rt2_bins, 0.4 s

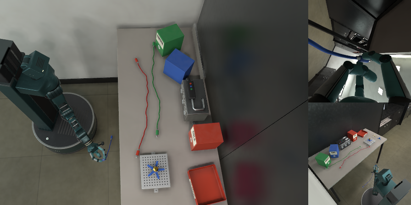R 461 -344 532, 77 -62 15, -12 9 99, 24, tips 0 30 106, 14 8 150, -14 8 150. Base. Camera 758 -691 2377, 0 42 -91, 99 14 7

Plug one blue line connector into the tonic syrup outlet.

0 128 128 156 128 128 128 239 128 128 128 128 128 128 128 128 128 128 128 128
